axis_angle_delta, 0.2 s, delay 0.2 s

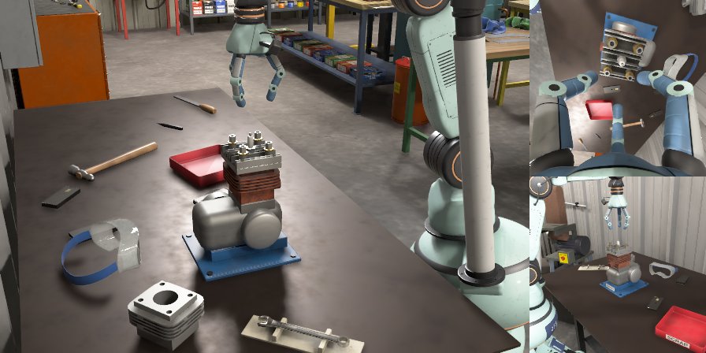R 381 189 354, 0 0 -100, 91 41 0, 64, tips 0 -40 147, 34 20 146, -34 20 146. Base. Camera -63 1305 711, 32 -85 -41, -94 -35 0

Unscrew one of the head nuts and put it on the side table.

position: -0.5 1.8 0.0; rotation: 0.06 0.02 -1.00 7.2; gripper: 6.4; index: 0.0 0.0 0.0; middle: 0.0 0.0 0.0
base: 0.0 0.0 0.0
